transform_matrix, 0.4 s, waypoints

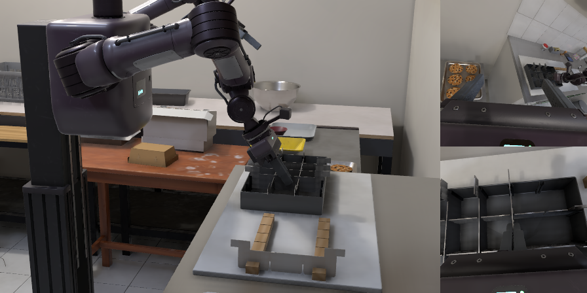R 496 -20 49, 55 -3 -83, -4 -100 0, 1. L 339 482 323, 73 -47 -50, -31 -87 38, 110. Base. Camera 561 -1433 554, -15 95 -29, 99 16 0
right matrix: 0.831 -0.042 0.554 0.496 -0.033 -0.999 -0.026 -0.020 0.555 0.003 -0.832 0.049; gripper: 0.001
left matrix: 0.612 -0.307 0.729 0.339 0.121 -0.874 -0.470 0.482 0.781 0.376 -0.498 0.323; gripper: 0.110
base: 0.000 0.000 0.000

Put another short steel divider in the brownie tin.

right matrix: 0.831 -0.042 0.554 0.495 -0.033 -0.999 -0.026 -0.019 0.555 0.003 -0.832 0.043; gripper: 0.022
left matrix: 0.612 -0.307 0.729 0.339 0.120 -0.875 -0.470 0.482 0.781 0.375 -0.499 0.323
